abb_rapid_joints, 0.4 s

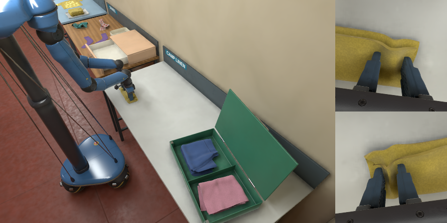R joints -20 7 70 0 -77 26, 441 -85 22, 0 1 -100, 11 99 0, 23. L joints -22 12 64 0 -76 15, 459 66 22, 0 0 -100, 11 99 0, 35. Torso joints 843. Base. Camera -20 -1311 1111, 39 60 -70, 81 -58 -4
T_ROB_R: MoveAbsJ [-19.6,7.4,69.8,0.3,-77.1,26.0], vmax, fine, tool0;
T_ROB_R: g_MoveTo 22.7;
T_ROB_L: MoveAbsJ [-21.5,11.6,64.2,-0.2,-75.8,15.2], vmax, fine, tool0;
T_ROB_L: g_MoveTo 34.6;
Set_torso [842.9];
Set_base [0.0,0.0,0.0];

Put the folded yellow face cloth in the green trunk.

T_ROB_R: MoveAbsJ [-20.0,7.8,68.8,0.4,-76.7,26.2], vmax, fine, tool0;
T_ROB_R: g_MoveTo 21.6;
T_ROB_L: MoveAbsJ [-21.7,12.0,63.4,0.0,-75.4,15.3], vmax, fine, tool0;
T_ROB_L: g_MoveTo 24.7;
Set_base [-0.2,0.0,0.0];
